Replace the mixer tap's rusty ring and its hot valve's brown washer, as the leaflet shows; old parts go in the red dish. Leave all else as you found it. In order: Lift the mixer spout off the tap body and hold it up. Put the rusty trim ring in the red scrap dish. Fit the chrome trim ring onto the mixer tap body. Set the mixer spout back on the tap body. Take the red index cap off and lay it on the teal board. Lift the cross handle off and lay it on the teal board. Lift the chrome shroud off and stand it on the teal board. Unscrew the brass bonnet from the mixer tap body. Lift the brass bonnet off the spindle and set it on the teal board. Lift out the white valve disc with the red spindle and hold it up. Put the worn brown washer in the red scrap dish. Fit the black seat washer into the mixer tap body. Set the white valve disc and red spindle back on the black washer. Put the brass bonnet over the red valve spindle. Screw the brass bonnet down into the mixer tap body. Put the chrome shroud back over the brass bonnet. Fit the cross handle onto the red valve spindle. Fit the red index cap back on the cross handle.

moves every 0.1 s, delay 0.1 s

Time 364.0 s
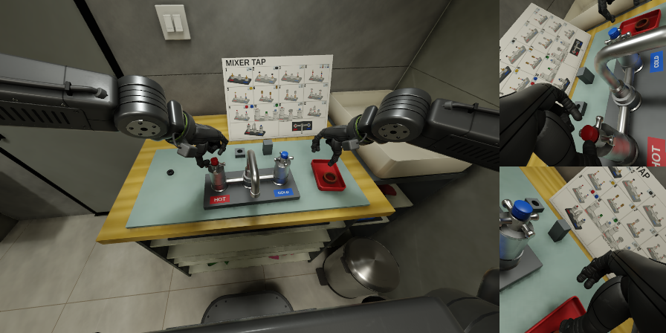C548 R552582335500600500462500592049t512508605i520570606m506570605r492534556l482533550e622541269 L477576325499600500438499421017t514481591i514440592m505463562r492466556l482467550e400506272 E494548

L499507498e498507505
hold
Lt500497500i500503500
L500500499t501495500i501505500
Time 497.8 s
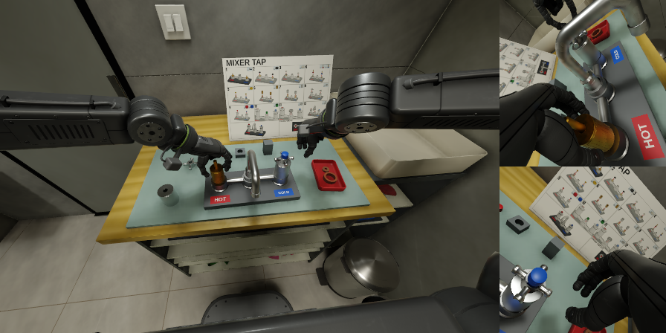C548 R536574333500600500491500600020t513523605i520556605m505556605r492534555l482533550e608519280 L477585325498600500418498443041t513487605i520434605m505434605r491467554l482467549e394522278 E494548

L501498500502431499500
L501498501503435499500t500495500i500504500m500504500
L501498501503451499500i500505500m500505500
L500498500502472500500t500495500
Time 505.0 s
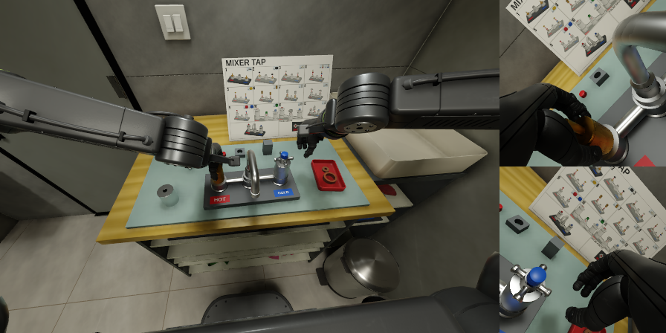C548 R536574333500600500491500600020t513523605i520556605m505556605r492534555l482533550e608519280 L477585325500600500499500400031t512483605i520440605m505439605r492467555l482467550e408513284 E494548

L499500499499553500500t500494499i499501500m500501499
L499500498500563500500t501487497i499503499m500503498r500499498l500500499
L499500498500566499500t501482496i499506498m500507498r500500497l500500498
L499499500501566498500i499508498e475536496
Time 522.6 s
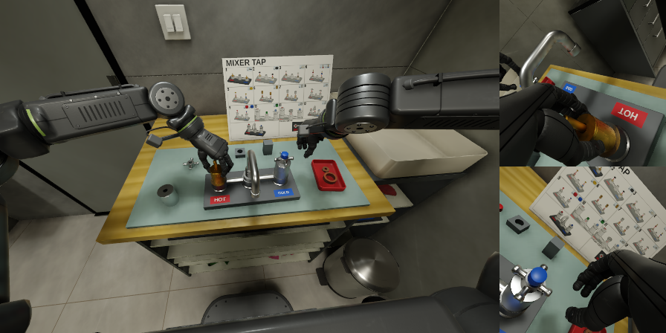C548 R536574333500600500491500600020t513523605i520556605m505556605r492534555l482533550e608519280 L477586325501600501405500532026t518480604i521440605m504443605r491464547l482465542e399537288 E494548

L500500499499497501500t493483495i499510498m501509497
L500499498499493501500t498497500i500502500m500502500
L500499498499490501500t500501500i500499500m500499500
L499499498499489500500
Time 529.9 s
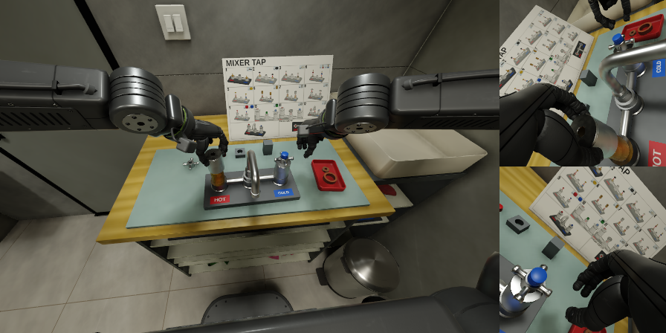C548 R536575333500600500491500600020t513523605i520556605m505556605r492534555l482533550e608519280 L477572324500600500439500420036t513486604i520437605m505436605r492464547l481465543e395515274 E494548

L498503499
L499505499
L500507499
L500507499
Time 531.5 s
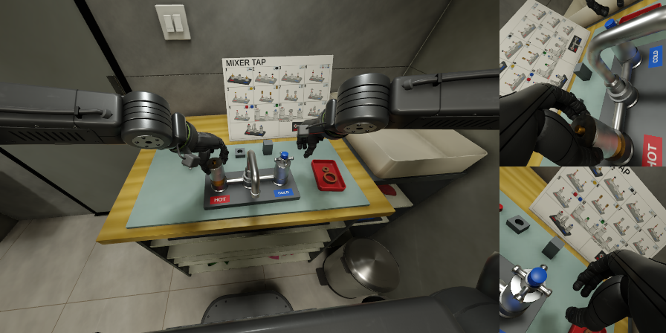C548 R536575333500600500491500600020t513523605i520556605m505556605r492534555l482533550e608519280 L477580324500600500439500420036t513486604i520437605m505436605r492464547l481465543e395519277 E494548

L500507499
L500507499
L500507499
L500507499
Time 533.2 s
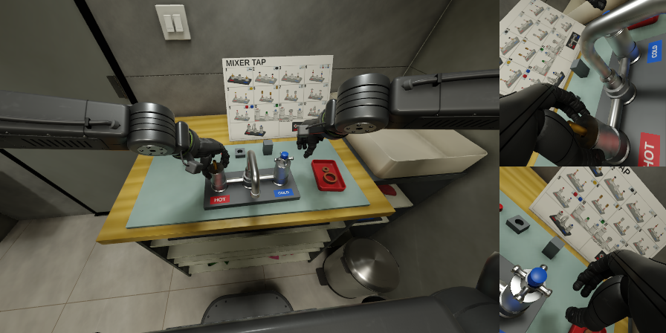C548 R536575333500600500491500600020t513523605i520556605m505556605r492534555l482533550e608519280 L477583324500600500440500420042t514488604i520434605m505433605r492464547l481465543e395520278 E494548

L487489510t499494500i499504500m500503500
L477499519500501500500t500487499i499508499m500506499r500501504l501501504
L467511528500502500500t500497500i500502500m500502500r500500502l500500502
L461519533t500497500i500502500m500503500
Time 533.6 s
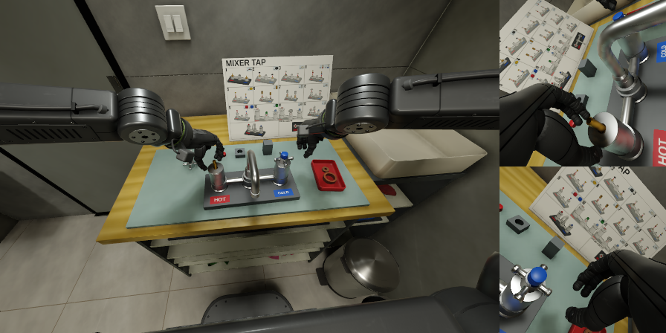C548 R536575333500600500491500600020t513523605i520556605m505556605r492534555l482533550e608519280 L472580329500600500440500420032t513482604i520438605m505437605r492466554l482467549e393520276 E494548

L458525536500503501500t500503501i500499501m500500501
L458528536i500499500r500500501e490522500
L459529535501503501500i500499500e493522502
L462528532501502500500t500501500e495521503
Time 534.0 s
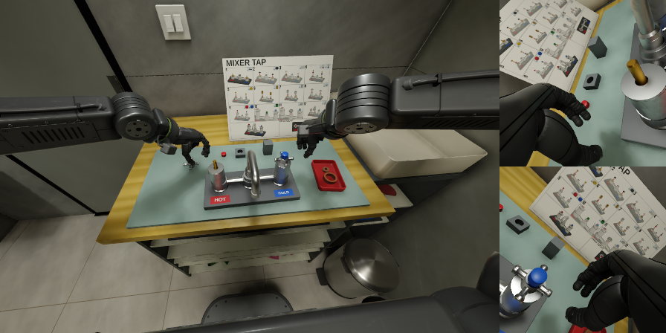C548 R536574333500600500491500600020t513523605i520556605m505556605r492534555l482533550e608519280 L460588340500600499437499422033t513483605i520438605m505437605r492466555l482467550e389527275 E494548

L469524525
L478518518501501500500
L488510510
L495504504
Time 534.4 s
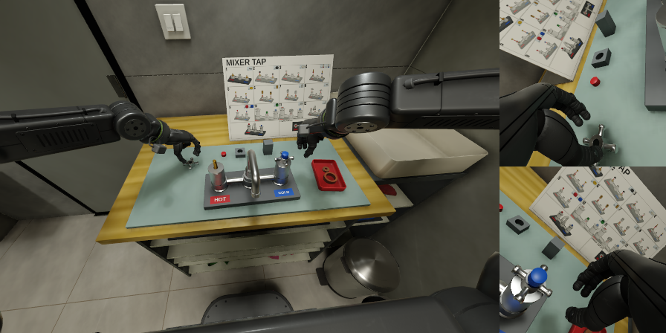C548 R536574333500600500491500600020t513523605i520556605m505556605r492534555l482533550e608519280 L450595348500600500436500423034t513484605i520437605m505437606r492466556l482467550e388533276 E494548

hold
L500500499
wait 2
L500508499
L501516499500499500500
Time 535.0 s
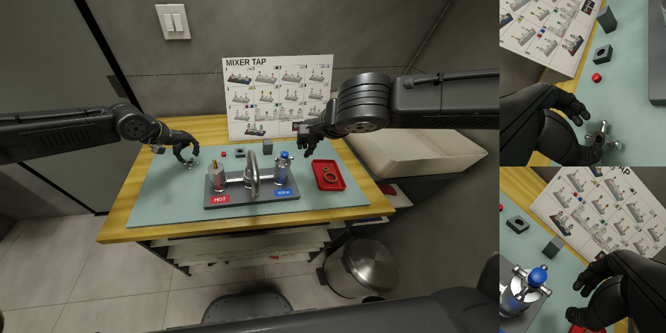C548 R536574333500600500491500600020t513523605i520556605m505556605r492534555l482533550e608519280 L449596349500600500436500423034t513484605i520437605m505437606r492466556l482467550e388534276 E494548

L501520499
L501518499
hold
hold
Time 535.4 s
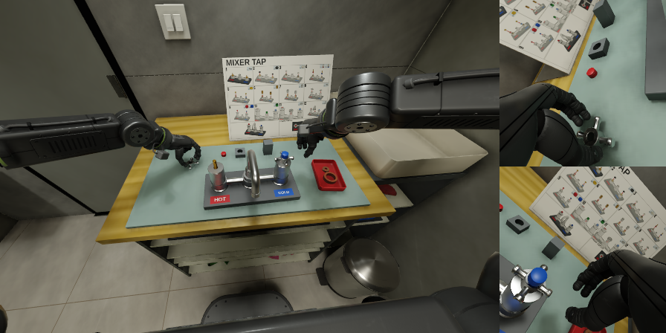C548 R536574333500600500491500600020t513523605i520556605m505556605r492534555l482533550e608519280 L449601349500600500436500423034t513484605i520437605m505437606r492466556l482467550e388536277 E494548

L500501499
Lt500497500i500503500m500503500
Lt500494500i500505500m500506500
Li500505500
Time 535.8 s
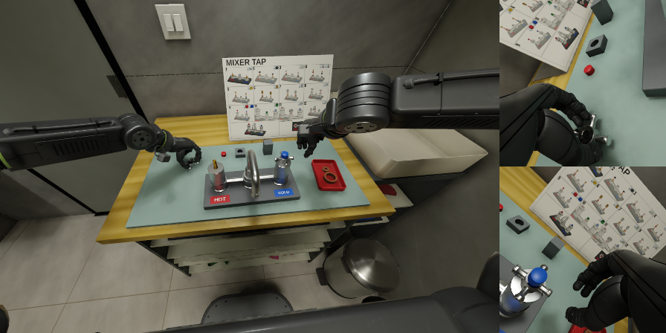C548 R536574333500600500491500600020t513523605i520556605m505556605r492534555l482533550e608519280 L449603349500600500436500423032t513483605i520439605m505438606r492466556l482467550e388537277 E494548

Lt500495500i500505500m500506500
Lt499500500i500505500m500506500
Li500506500m500506500
Lt500500499i500506499m500507499
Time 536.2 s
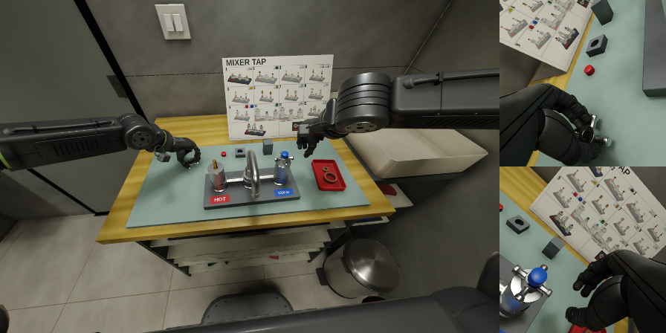C548 R536574333500600500491500600020t513523605i520556605m505556605r492534555l482533550e608519280 L449603349500600500436500423024t513481605i520443606m506444606r492466556l482467550e388537277 E494548

Li500507499m500507499
Li500507499m500507499
Lt500498500i500505500m500507499
Li500505500m499507499
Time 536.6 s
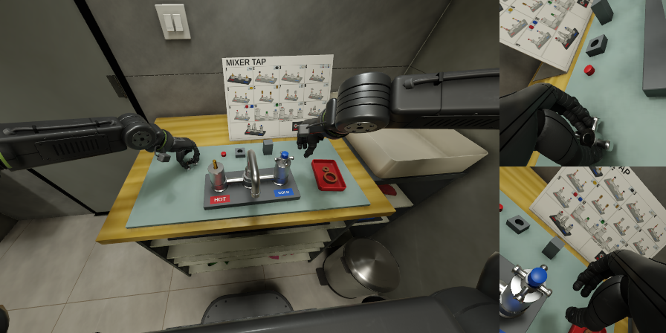C548 R536574333500600500491500600020t513523605i520556605m505556605r492534555l482533550e608519280 L449603349500600500436500423022t512484605i520449606m506450606r492466556l482467550e388537277 E494548

Li500506500m499502499
Li500507500
Lt501494499m500503498
Lt501489499i499504498m500506498r500500499
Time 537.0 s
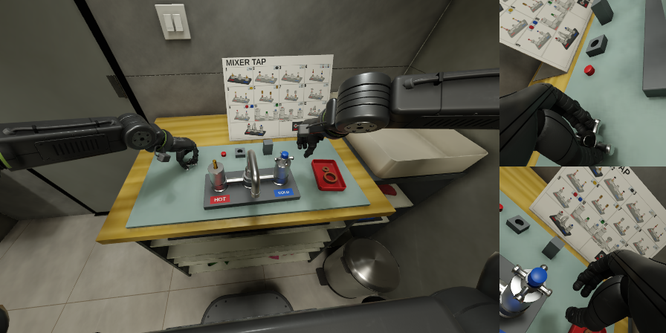C548 R536574333500600500491500600020t513523605i520556605m505556605r492534555l482533550e608519280 L449603349500600500436500423022t512487605i521452607m505451606r492466556l482467550e388537277 E494548

Lt502485497i498506496m499508497r500500498l500500498
L500498499t502481496i498507496m499509496r500500497l501500498
L501491498t502482497
L503481497r500500498l501500498
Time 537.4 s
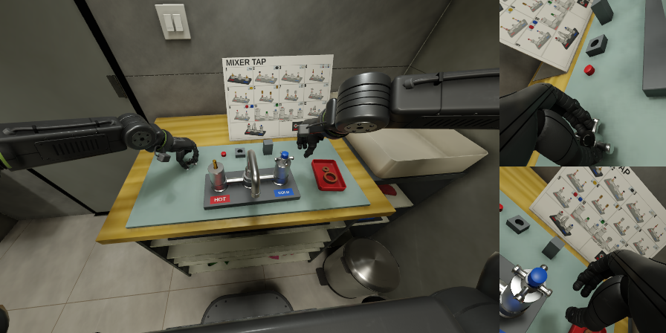C548 R536574333500600500491500600020t513523605i520556605m505556605r492534555l482533550e608519280 L449603349500600500436500423020t512485605i520453605m506452606r492466553l482467548e388537277 E494548

L510467491r500500498e501482495
L518455484
L526447477500499500500i499506498r500500498l500500498
L531445472
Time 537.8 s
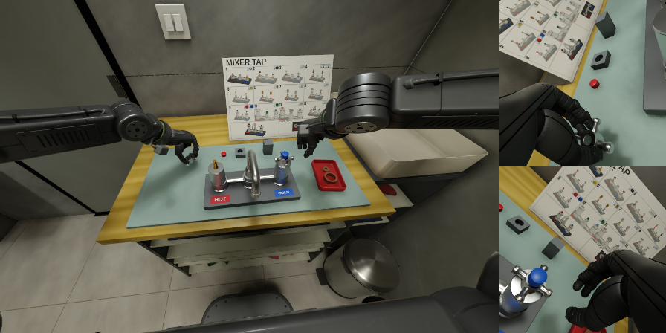C548 R536574333500600500491500600020t513523605i520556605m505556605r492534555l482533550e608519280 L453593346500600500437500423020t512485605i520453605m506452606r492466551l483467547e388532276 E494548

L535446468t501484497r500500498l500500498
L538449466e511468495
L540453464500499500500r500499498l500499498
L541459464
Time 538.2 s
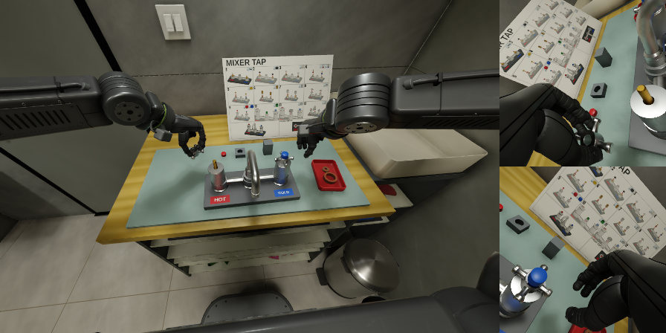C548 R536574333500600500491500600020t513523605i520556605m505556605r492534555l482533550e608519280 L464576337500600500437500422020t512485605i520453606m506452606r492467549l482467545e390523273 E494548

L538471467
L532485472
L521501481t500484497r499499499l500499500
L512511488
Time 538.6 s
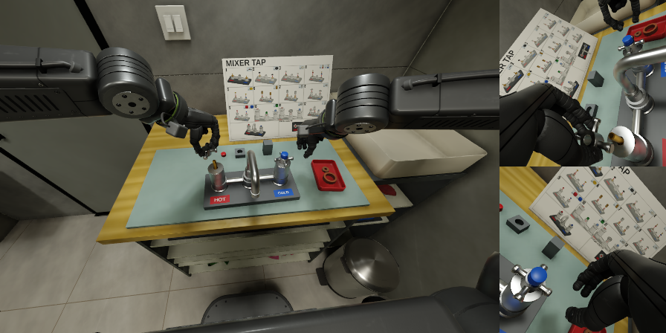C548 R536575333500600500491500600020t513523605i520556605m505556605r492534555l482533550e608519280 L476567327500600501438500422020t512485605i520453606m506452606r492466548l482466543e394514273 E494548

L504511494
L501507497
hold
hold
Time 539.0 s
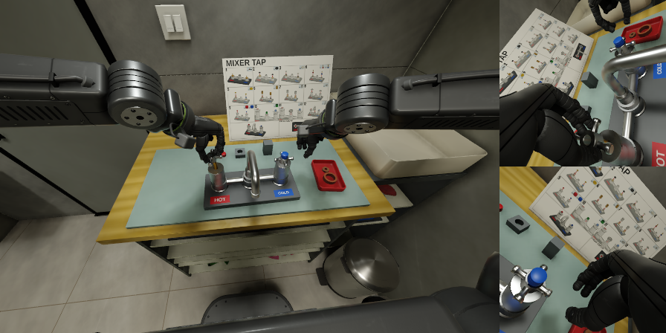C548 R536575333500600500491500600020t513523605i520556605m505556605r492534555l482533550e608519280 L478570325500600500438500422020t511485605i520453606m506452606r491465547l482465543e396514274 E494548

hold
L500500499500499500500
L501500501499496502500e508493502
L502500502499493504500
L503499503499491506500
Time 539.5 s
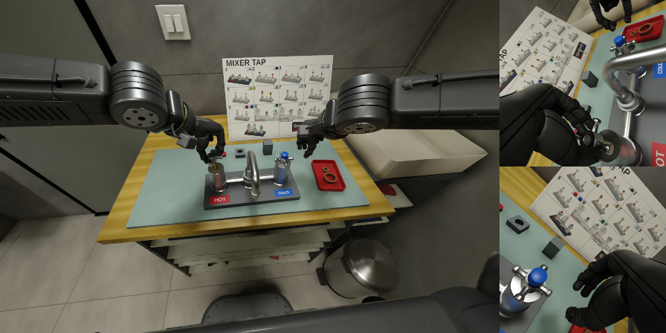C548 R536574333500600500491500600020t513523605i520556605m505556605r492534555l482533550e608519280 L478571325499600500440499420020t511485605i520453606m506452606r491465547l482465543e396514274 E494548

L503499503500491506500i499505498m499510495r500499499l500500499
L502501502500493504500
L501504501
L500506500
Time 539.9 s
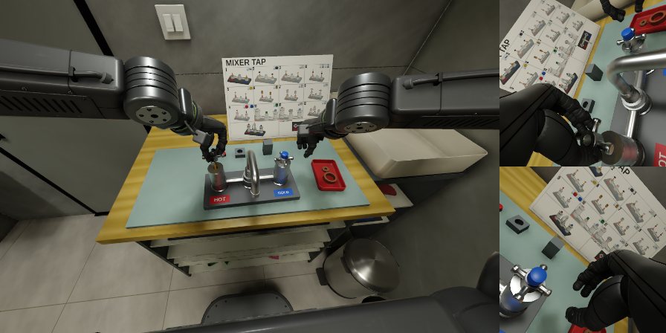C548 R536574333500600500491500600020t513523605i520556605m505556605r492534555l482533550e608519280 L478571326493600499447495415019t511485605i520453605m507452606r491464547l482465542e401510276 E494548

L500507499
L500507498
L500506499
L499504499
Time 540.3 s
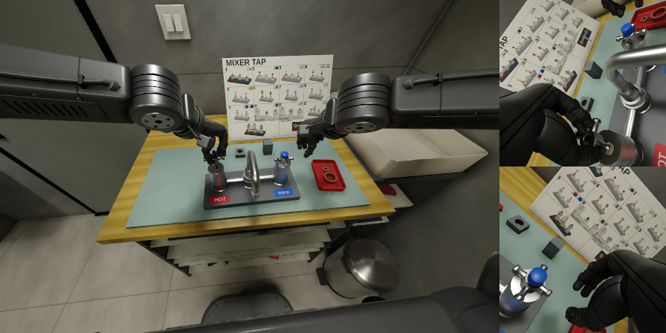C548 R536574333500600500491500600020t513523605i520556605m505556605r492534555l482533550e608519280 L479573326493600499448495415019t511485605i520453605m507453606r491464547l482465542e402510277 E494548

L499502499
Lt502483497i499504499
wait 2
Lt501492499i500502499m499505498
Lt500501500i500500499m500501500
Li500499500m500499500
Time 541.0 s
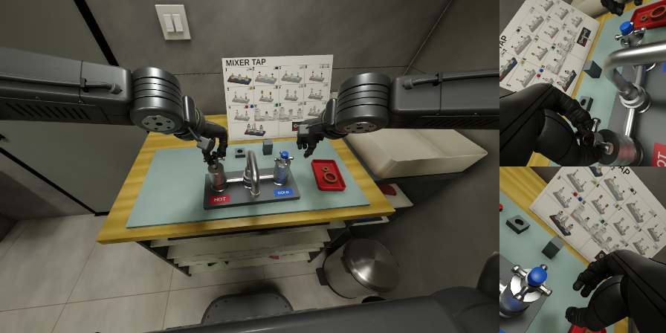C548 R536574333500600500491500600020t513523605i520556605m505556605r492534555l482533550e608519280 L478574327493600499448495415019t511485605i520453606m507453606r491464547l482465542e402510277 E494548

Lt500501500i500498500m500498500
L499500498t500501500i500497501m500497500
Lt500502500i500497500m500497500
Lt501506499i501486499m500487499r500501503l501501502
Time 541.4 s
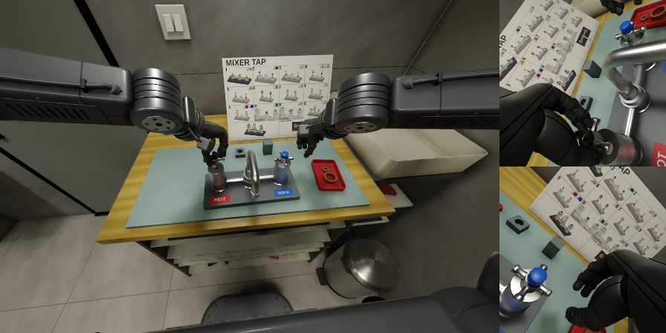C548 R536574333500600500491500600020t513523605i520556605m505556605r492534555l482533550e608519280 L478574326493600498448495415024t511487605i520451606m507450606r491464547l482465542e402510277 E494548

Lt501504499i500486499m499483498l500501504
Lt501500500i500489500m498488500r500501506l500501503
Lt501496500m498496500r500501505l500501505
Lt501494500r500500503
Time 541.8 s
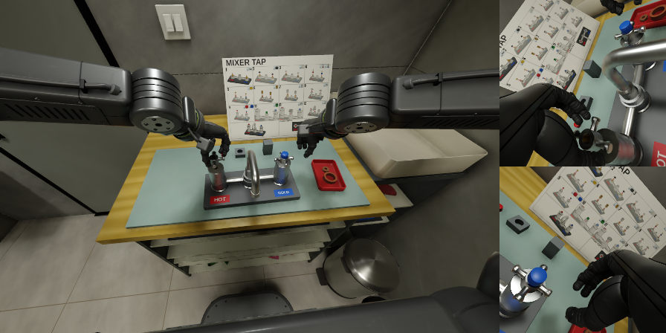C548 R536574333500600500491500600020t513523605i520556605m505556605r492534555l482533550e608519280 L478574326493600498448495415042t512490604i520437605m506435605r491465551l481466546e402510277 E494548

L499499498m500502500r500500502
L499499497m500501500r500500502
L498499496l501500501
L498498496t500499500
